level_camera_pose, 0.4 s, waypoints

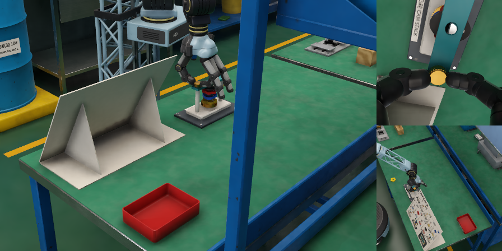R 46 664 1524, 2 100 -2, 86 -3 -51, 18, tips 0 -23 157, 30 103 173, 0 18 159, -30 103 172. Base. Camera 1640, 1 47 88, 100 -2 0
R511666631502600498586497449018t500500500i500500500m500500500r500500500 B500500500

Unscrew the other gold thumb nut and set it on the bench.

R512666631503600500599497514004t500508496i500494502m500487494r500491504
